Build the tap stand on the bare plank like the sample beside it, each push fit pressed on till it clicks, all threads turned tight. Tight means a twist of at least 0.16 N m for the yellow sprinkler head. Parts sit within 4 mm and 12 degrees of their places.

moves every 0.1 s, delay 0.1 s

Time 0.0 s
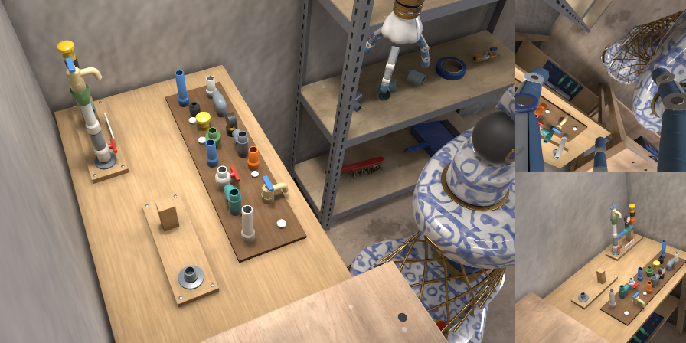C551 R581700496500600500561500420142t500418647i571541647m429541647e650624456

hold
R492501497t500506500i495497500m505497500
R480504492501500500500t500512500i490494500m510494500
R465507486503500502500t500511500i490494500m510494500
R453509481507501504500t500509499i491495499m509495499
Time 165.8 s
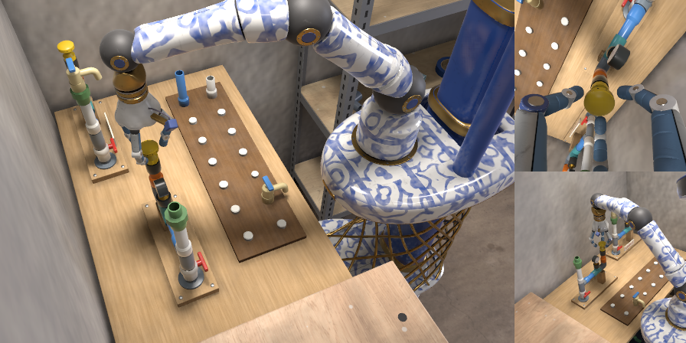C551 R439704434500600500427500431052t500466646i530517646m471517647e519630443

R500500499499442500500
R501500499499442500500
R501500500500449500500
R501499499500458501500t500502500i498499500m503498500
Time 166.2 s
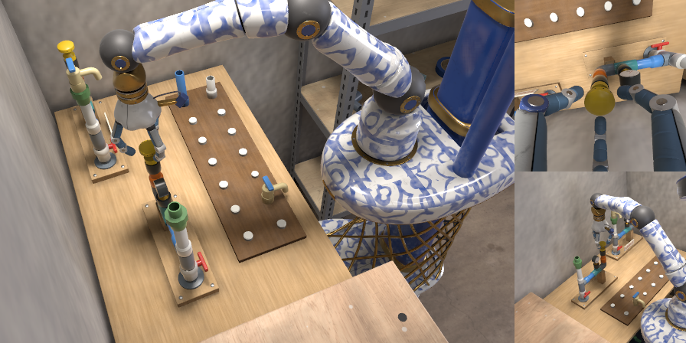C551 R439704434500600500491500400052t500466646i530517646m471517647e519629447

R501499499500475500500t500504500i496498500m504497500
R500500500m504497500
Rt500504501i496498501m504497500
R500500500500500500500t500504500i496498500m503498500
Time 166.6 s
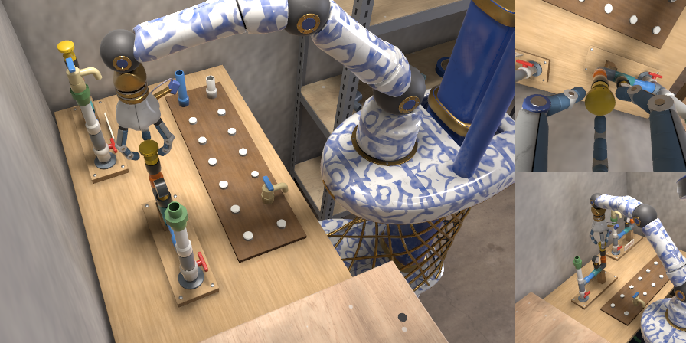C551 R439704434500600500521500402043t500470646i526515646m475514647e518629448

Rt500501500i499499500m501500500
Rt500504499i495497498m506497498
Rt500508497i490494496m511494496
R500500500500503500500t500512496i486491494m514492494
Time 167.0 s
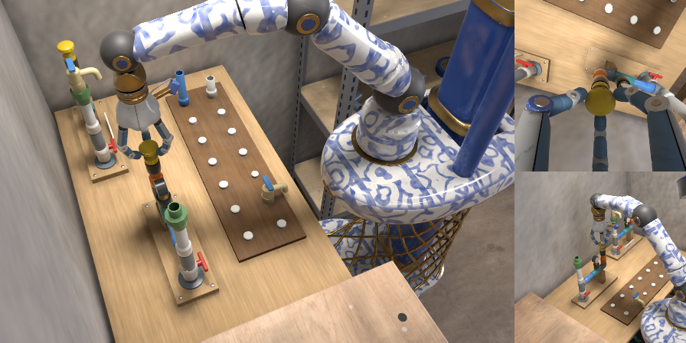C551 R439704434500600500521500402037t500472646i524514646m479512646e519629448

R500500500500517500500t500509496i489493495m510494495
R500500500500533500500t500509497
R500500501500546500500m509494496
R499500501500554500500i488494496m510493496
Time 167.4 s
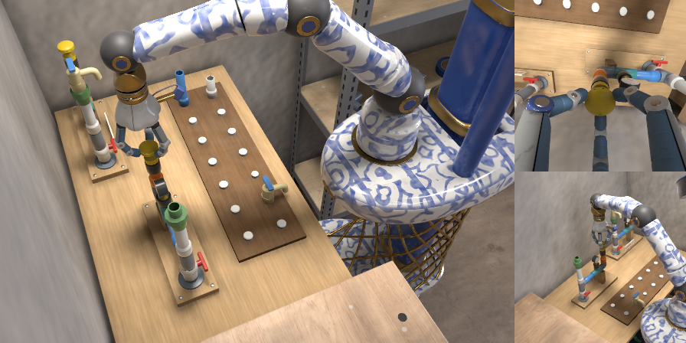C551 R439704434500600500480500402036t500473646i523513646m480512645e519629446

R499500501500557500500t500511496i486493494m511492495
R500500501500559500500t500512495i484492493m513491493
R500500501500559499500t500513495i484491493m514491493
R500500501500558499500e501503487
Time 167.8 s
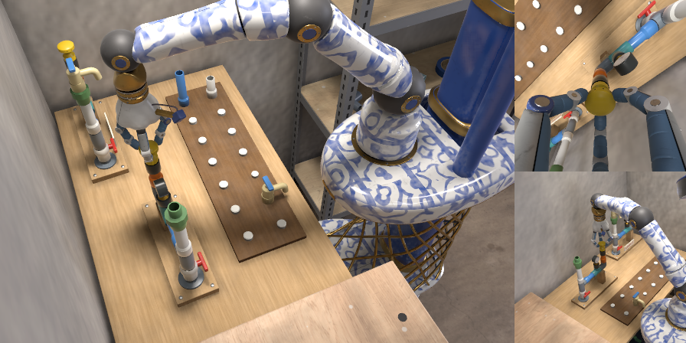C551 R439704434500600500409500458035t500473646i523513646m480512645e519630442

R500500501501558500500
R501500501501558500500
R501500501500558500500
R501500501500559500500
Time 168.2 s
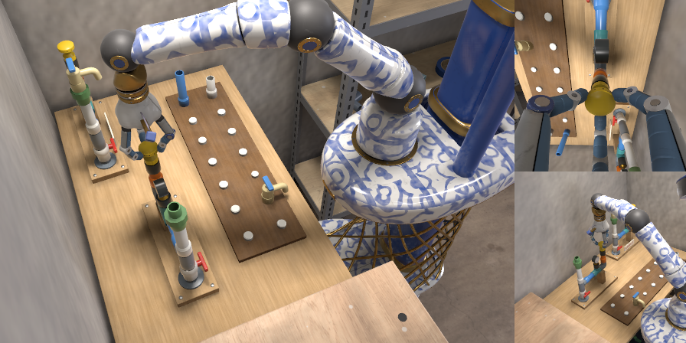C551 R439704435500600500408500540035t500473646i523513646m480512646e520631437

R502500501501559499500
R501500500501559499500
R501500500501559500500
R501500500501559500500
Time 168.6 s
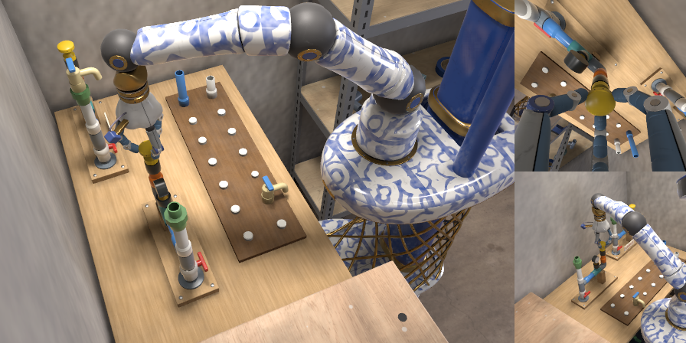C551 R440704435500600500459500591035t500473646i523513646m480512646e521632433

R501500500500559500500
R501501500500558500500e501507486
R501501500501558500500m513490493
R500501499501558499500
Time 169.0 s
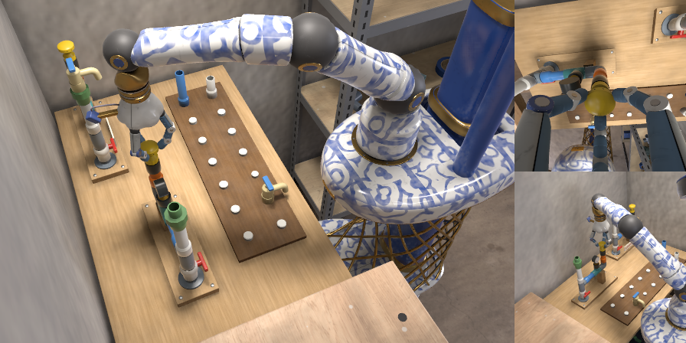C551 R440704434500600500550500586035t500473646i523513646m480512646e521635428

R500501499500558499500
R500501500501558499500
R500501499501552499500
R500501499501542500500
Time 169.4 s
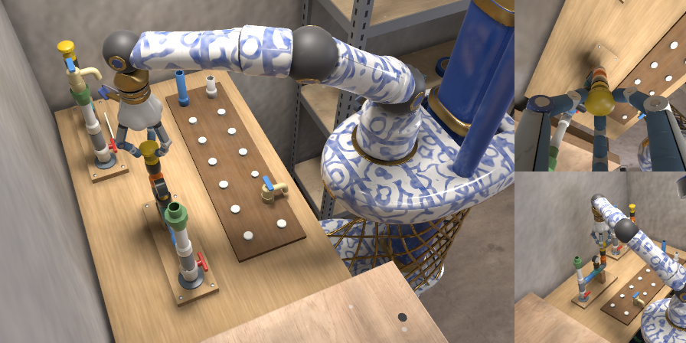C551 R440704434500600500596500526035t500473646i523513646m480511646e521638424

R500501500500525500500
R500501500500509500500
hold
hold
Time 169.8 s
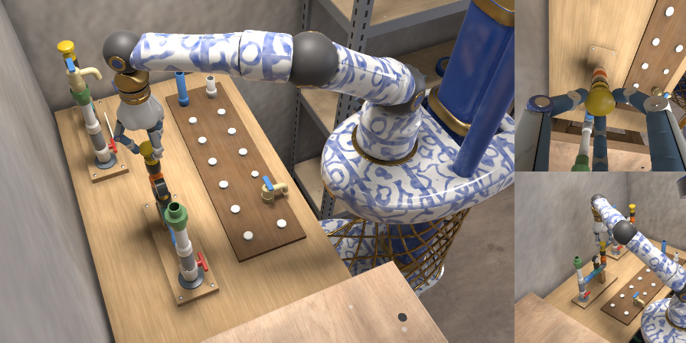C551 R440704434499600500599501512036t500472646i523513646m479512646e521638423

Rt500510496i488493495m511492495
Rt500503499i496498499m504497499
Rt500499500i501500500m499500500
Rt500499500i501501500m499501500
Rt500498500i501501500m498501500
Rt500498500i502501500m498501500
Rt500495500i504502500m494503500
Ri504502500m494504500
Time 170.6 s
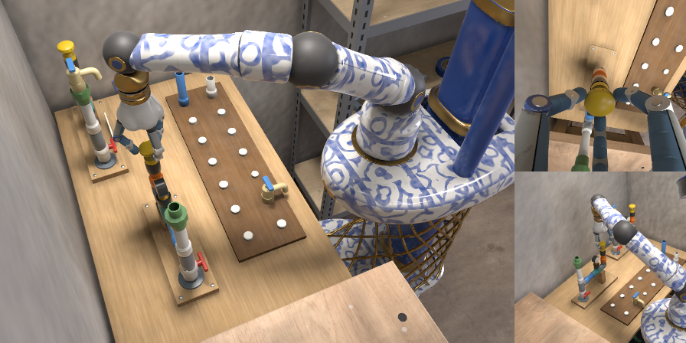C551 R440704434500600500599500512041t500470646i525515646m477513646e521639423

hold
Ri502501500
R500499500500498500500
R500499501500484500500
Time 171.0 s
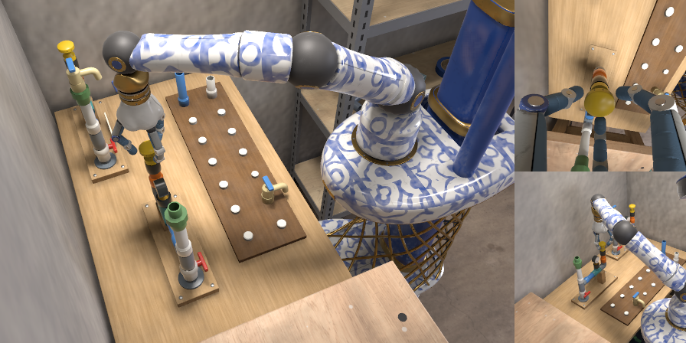C551 R440704434500600500599500512051t500466646i529517646m471517646e521638423

R501500501500468500500m499500501
R501500501500453500500
R500499501499445500500e500494508
R500499501499442500500
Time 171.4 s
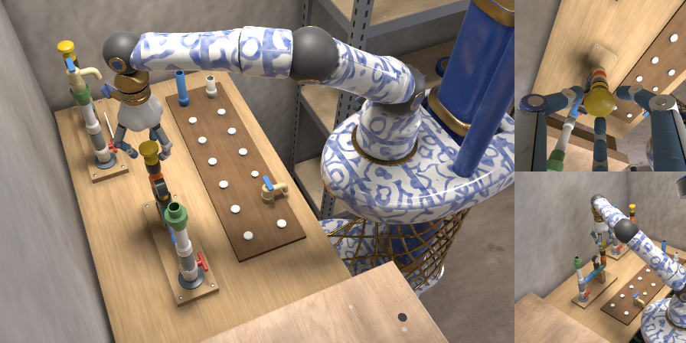C551 R440704434500600500574500567052t500466646i529517646m470517647e521636426

R500500501499442501500
R500499501499442501500
R499499501500441500500
R499499501500442500500
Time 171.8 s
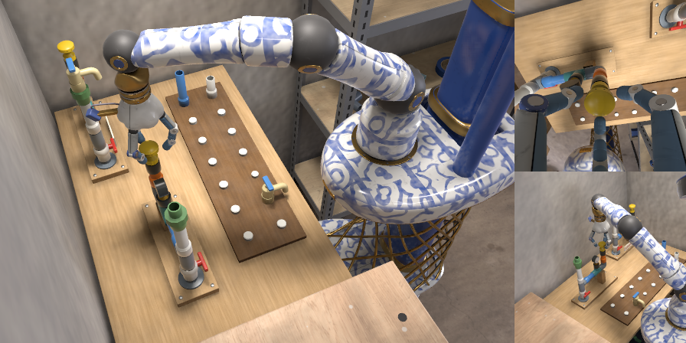C551 R440704435500600500510500600052t500466646i529517646m470517647e521633431

R499500501499442500500
R499499501499442501500
R498499500499441501500
R499500500500442500500
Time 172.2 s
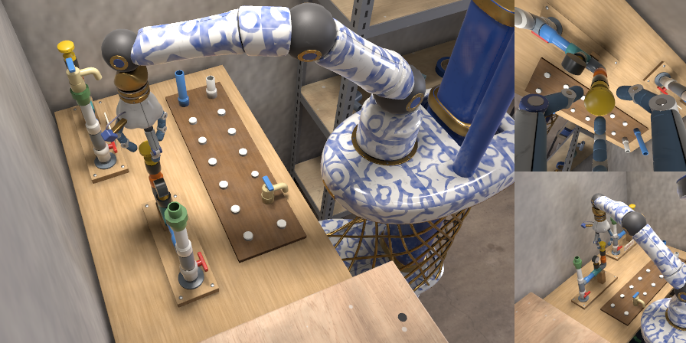C551 R439704435500600500432500574052t500466646i529517646m470517647e520631436

R499500500500442500500e498499507
R499500500500441500500
R500500499499441500500
R500499499499441500500
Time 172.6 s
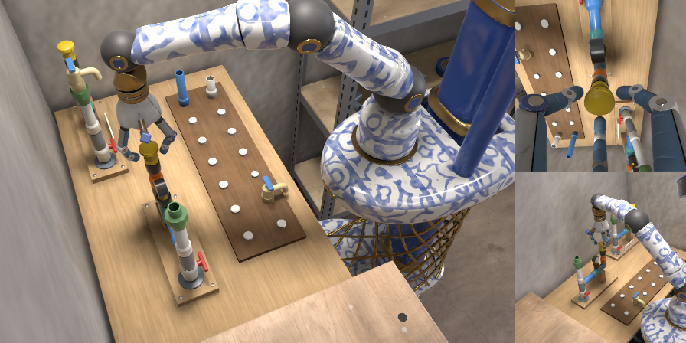C551 R439704435500600500400500498052t500466646i529517646m470517647e520630440

R500499499499442500500
R499500499500442501500
R500500499500442501500
R501499499500442500500
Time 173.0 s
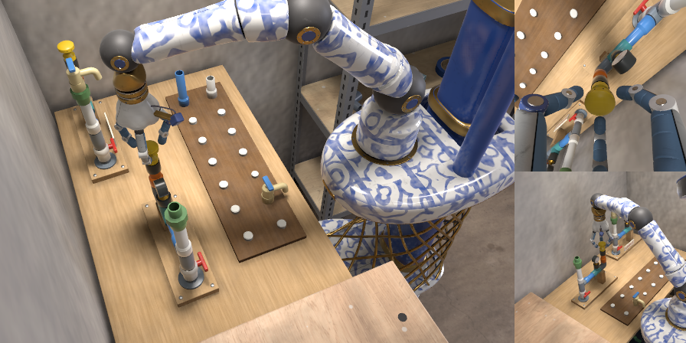C551 R439704434500600500435500424052t500466646i529517646m470517647e519629444

R501499499500443500500
R500500499500449500500
R501500500500458500500t500502501i498499501m503499500
R501500500500475500500t500507501i494496501m505497500
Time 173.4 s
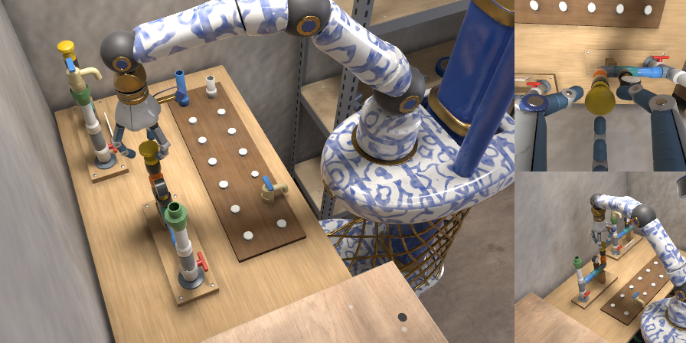C551 R439704434500600500513500401051t500466646i529517646m471517647e519629448

Rt500510500i492495500
R500500500500499500500t500506500i495497500m505497500
Rt500501500i496498500m505497500
Rt500512496i485492494m514492494
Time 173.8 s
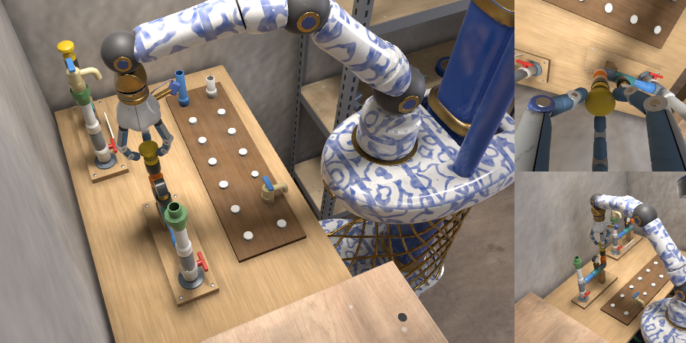C551 R439704434500600500521500402040t500472647i524514647m476514647e519629448

Rt500523489i472484483m526485484
Rt500528485i467481477m531483479
R500499500500502500500t500522489i474485484m523487486
R500499500500516500500t500516493i480487489m517490491
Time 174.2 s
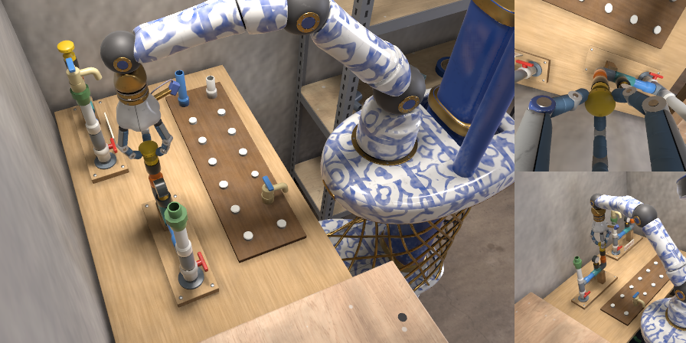C551 R439704434500600500521500402034t500475646i522513646m479512646e518629448

R499499500500531500500m518490491
R499500500500544500500t500517493i479486488m519489490
R500500501500552500500t500519491i476485486m521488488e502502488
R500500501500556500500
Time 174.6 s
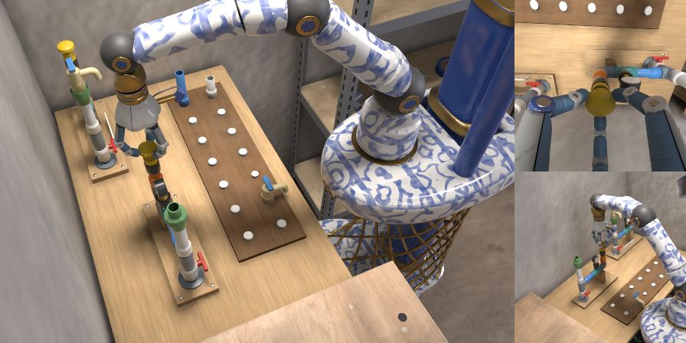C551 R439704434500600500473500404035t500474646i522513646m479512646e519629445

R500500501500556500500t500522490i473483484m524486486
R500500502500556500500t500524488i470481481m527484483
R500500502501556499500t500526487i469480479m529483481
R500500501501556499500
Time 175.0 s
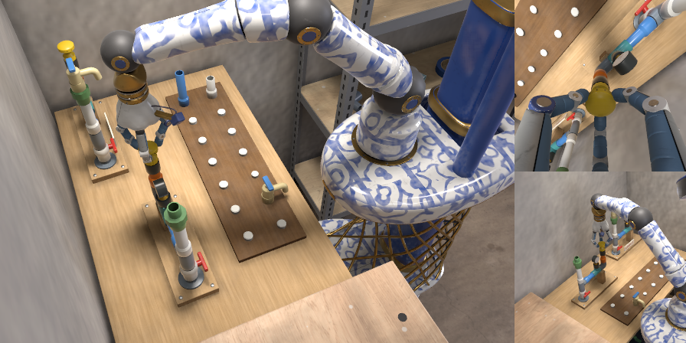C551 R439704434500600500407500462034t500475646i522513646m479512646e519630441

R500500501501556500500t500525487i469481479m528484482
R501500502500557500500
R501500502500556500500
R501500502501556500500
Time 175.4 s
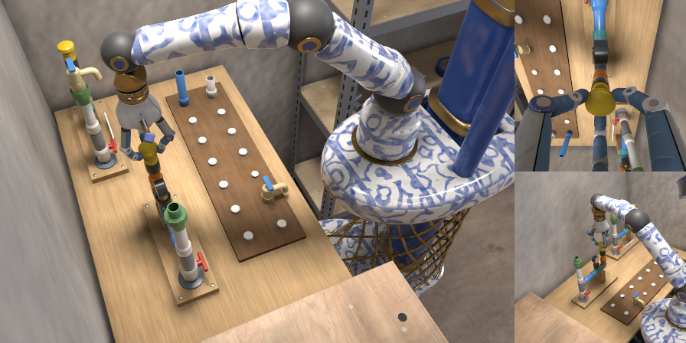C551 R439704435500600499409500542034t500475646i523513646m479512645e520631437

R501501501501556499500
R501502501501557499500e501505486
R501504501501556500500t500526487i468480478m528483482
R501505501501556500500m529483481
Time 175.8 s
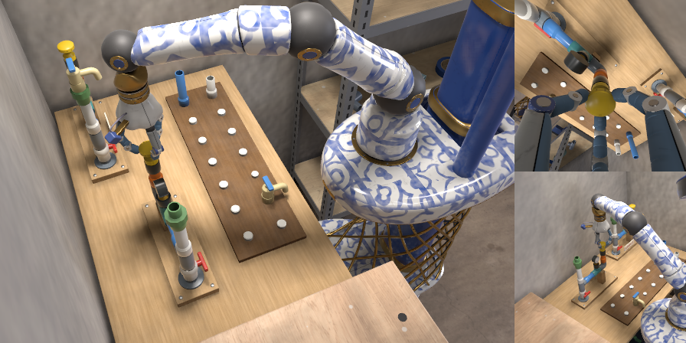C551 R440704435500600500458500591034t500474646i522513646m479512645e521632432

R501506501501555499500t500527486i467480477m530483480
R501507500501550499500
R501507500501541499500t500528486i466481477m529482480
R500507501500525499500t500528485i464482476m528480480
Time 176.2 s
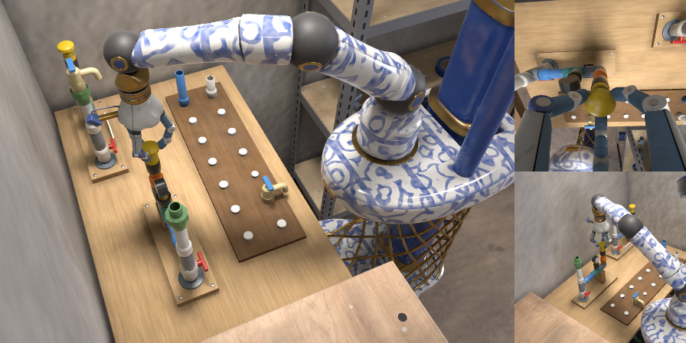C551 R440704434499600500536500593034t500475646i525510646m482514645e521634429

Rt500529484i461483474m528477479
R500507501t500530484i460483473
Rm528476478
R500506501501499499500i460483473
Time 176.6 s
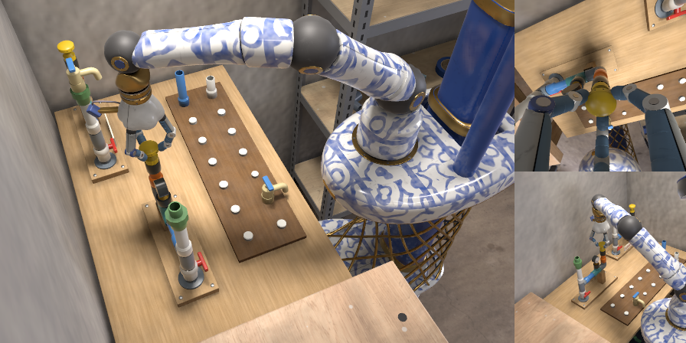C551 R440704434499600499544501590034t500475645i525510646m482514645e521634428

R500503501501495499500
R500500501500491499500t500523489i468486482m522481485
R500500501500492499500t500508497i488494496m508493496
Rt500499500i501499500m501501500
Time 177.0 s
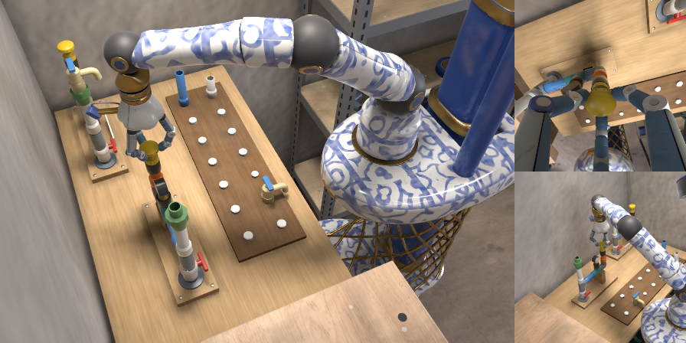C551 R440704434500600500535500594035t500474646i523512646m480513645e521634429

Rt500499500i502499500m501502500
Rt500499500i503499500m501502500
Rt500499500i502500500m500502500
Rt500495500i505502500m495504500
Rt500492500i505505500m490505500
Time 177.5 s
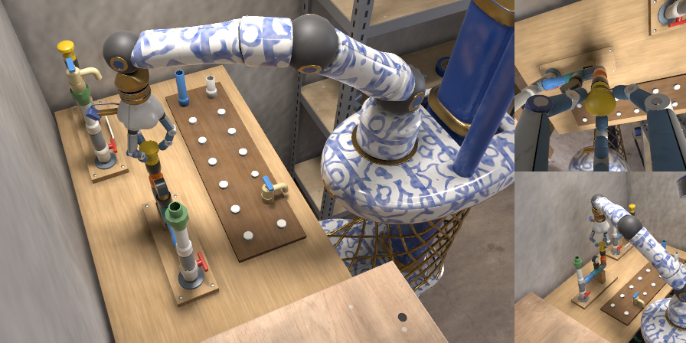C551 R440704434500600500535500594042t500471646i528512647m478516646e521634429

Rt500492500i504505500m491503500
Rt500496501m494501501
Ri500502500
Rt500501500
hold
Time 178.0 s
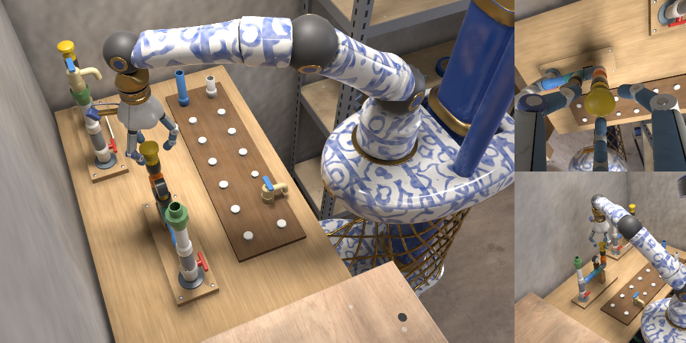C551 R440704435500600500535500594055t500464646i531518647m469518647e521634429

hold
R501487500
R504477501500499501500
R520486504499495505500
R536504506499490510500e551462499
R545517507499482516500e563456508
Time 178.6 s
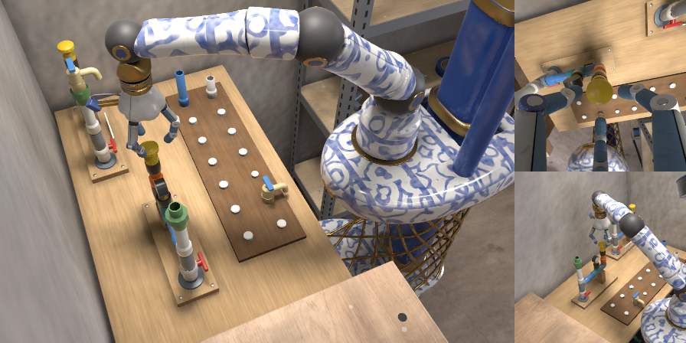C551 R445699436495600499530503595055t500464646i531518647m469518647e532625430

R545524508500476519500t500501500i498499500m501499500
R545529509502473518500t500504499i494497498m506496498
R546531509505472514500t500501500i499500500m501499500
R545531508508471509500t500505499i493496498m507495498
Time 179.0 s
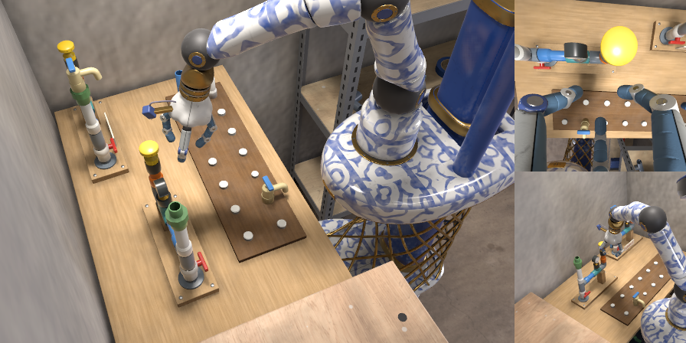C551 R463709439471595494495505600050t500467646i528516646m472516646e554610442

R544532508510471504500t500499501i502501501m498501501
R544532508510470498500
R543531508510471493500
R541529508510472487500
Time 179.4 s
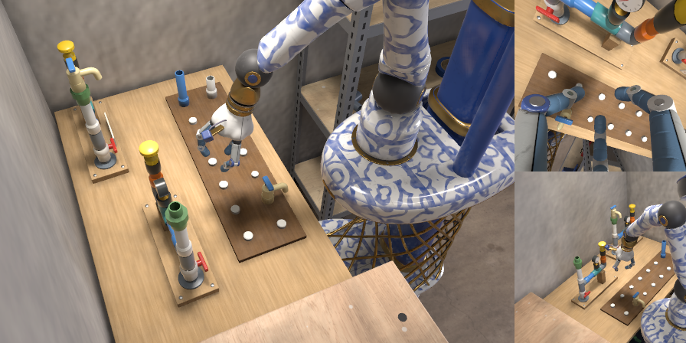C551 R481723442470595493454492588050t500467647i528516646m472516647e559607450

R539528507510473483500
R537529507507477482500
R534530506505483484500
R526529505503490490500
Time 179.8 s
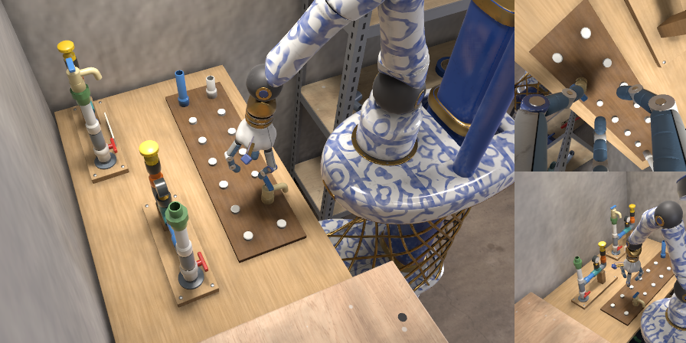C551 R498735445493600498424496565052t500466647i529517647m471517647e553610444

R515525503501496495500
R506515502
R502505501
hold
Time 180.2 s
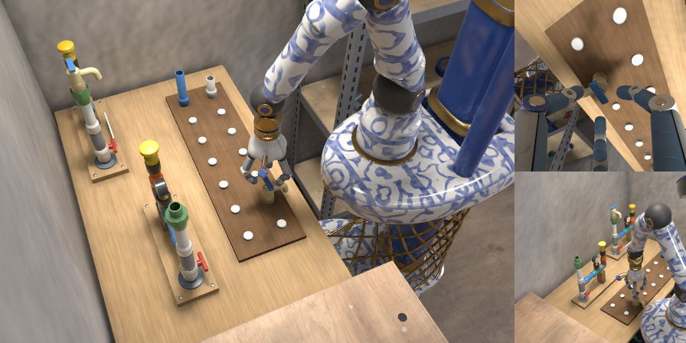C551 R504744446500600500420500560052t500466647i529517647m471517647e547612442

hold
hold
hold
R499511501500501500500
R499522501
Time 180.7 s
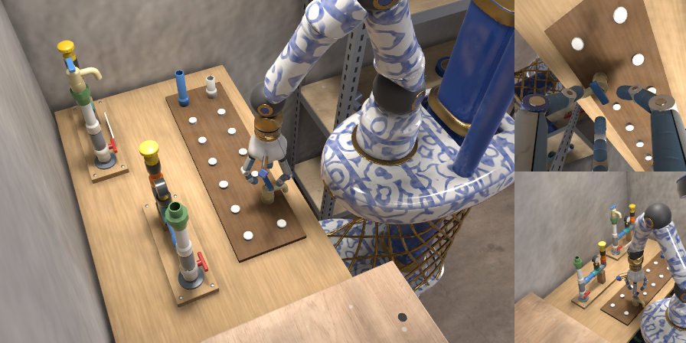C551 R504745447500600500421500561052t500466647i529517647m471517647e546613441

R499530501
R500533501
R501530500
R500522500
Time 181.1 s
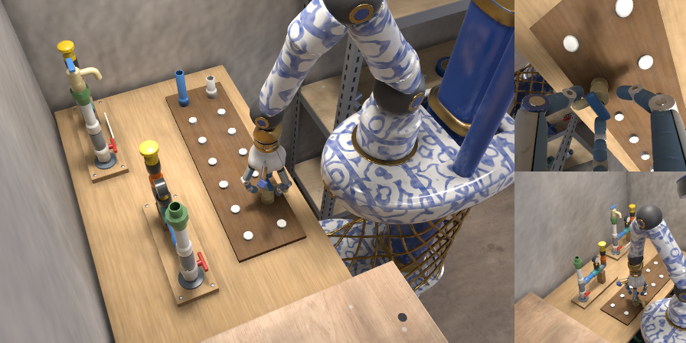C551 R504757447501600501421500561052t500466647i529517647m471517647e533620439

R500511500
hold
hold
hold
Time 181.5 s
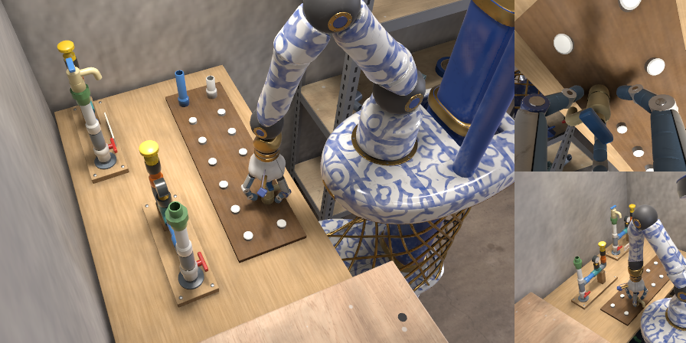C551 R504761447500600500421500561052t500466647i529517647m471517647e530622440

hold
R500500500t500506500i495497500m505497500
Rt500512500i490494500m510494500
Rt500512500i490494500m511494500
Rt500502499i497499499m503498499
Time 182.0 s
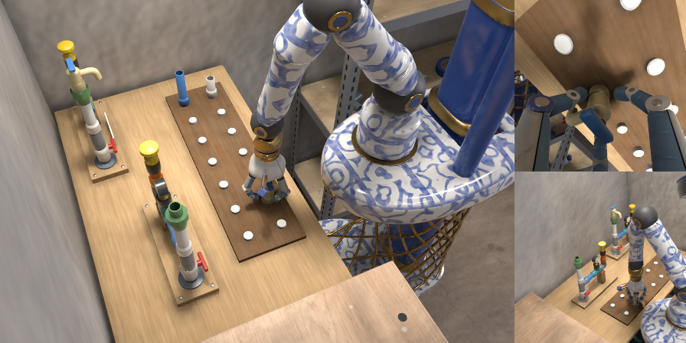C551 R504761447500600500421500561034t500476647i522513647m478513647e530622440

Rt500507497i491495496m509495496
Rt500513495i485491493m515491493
Rt500517494i481489491m519489491
Rt500512495i486492494m514491493
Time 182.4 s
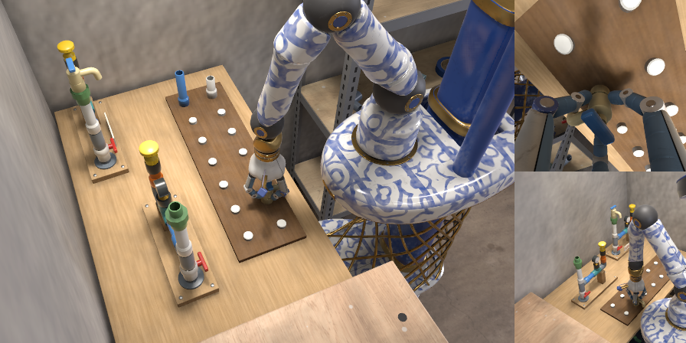C551 R504761447500600500421500561024t500479646i517510645m483510645e530622440

Rt500512495m514491493
Ri486492493m514491492
Rm515491492
Rt500513494i485491492m515490492
hold
R500493500i484491492m516490491
R500481500t500514494
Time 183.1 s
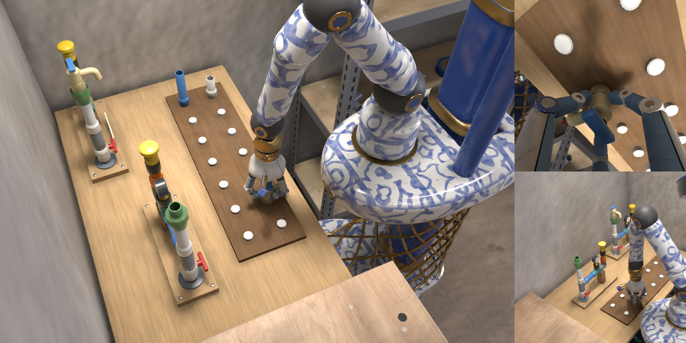C551 R504760447500600500421500561024t500479646i517510645m483510645e531621440

R497469496499500502500
R491459490499500504500
R485454482498500509500
R480453475496500514500
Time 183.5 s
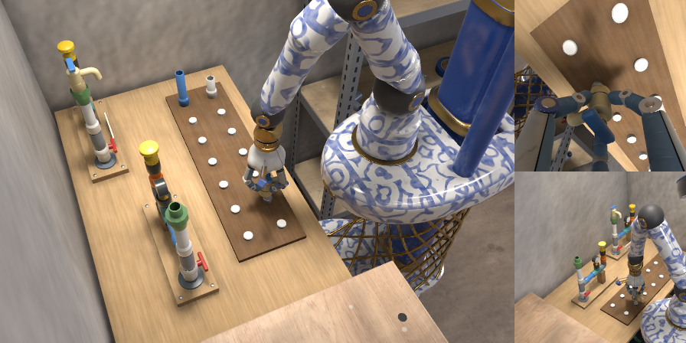C551 R501747444496600499421498561024t500480646i517510645m483510645e547613441

R477455471494500517500
R474456469493499518500
R474456468494499515500
R473456467495499509500
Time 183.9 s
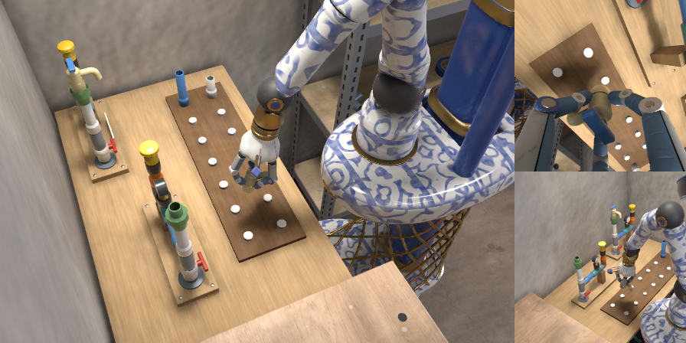C551 R491728431473596490423484561024t500480646i517510645m483510645e562607450

R472455467496499504500
R472456467498499500500
R472455467500500496500
R471456467503500491500
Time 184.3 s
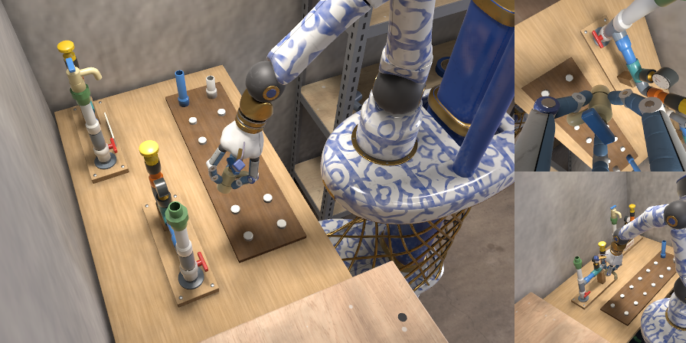C551 R478707416470594486423485561024t500480646i517510645m483510645e563607449

R470456467505499487500e475515457
R470455466507499483500
R471457466508499483500
R473462469507499486500
